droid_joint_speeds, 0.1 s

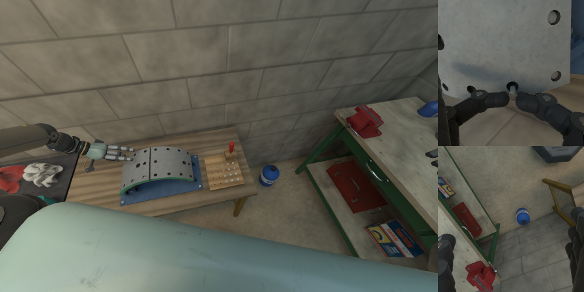R joints 134 -12 93 116 74 41 72, 358 -490 1360, 0 0 -100, 0 100 0, 126, tips 0 -75 145, 23 74 147, 0 74 147, -23 74 147. L joints 66 80 -110 68 -33 49 7, 420 541 969, 23 -60 -77, -4 78 -62, 6, tips 0 14 129, 23 -88 141, 0 -9 130, -23 -86 141. Torso joints 937. Base. Head 10 56. Camera 124 15 1651, 55 10 -83, 17 -98 0

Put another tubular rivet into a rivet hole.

[0.00, 0.00, 0.00, 0.00, 0.00, 0.00, 0.00, 0.00, 0.000, 0.000, 0.000, 0.000, 0.000, 0.000, 0.000, 0.000, 0.000, 0.000, 0.000, 0.000, -0.06, -0.05, 0.02, -0.02, 0.07, -0.01, 0.05, 1.00, 0.000, 0.000, 0.000, 0.000, 0.000, 0.000, 0.000, 0.000, 0.000, 0.000, 0.000, 0.000, 0.000, 0.000, 0.000, 0.00, 0.00, 0.00]
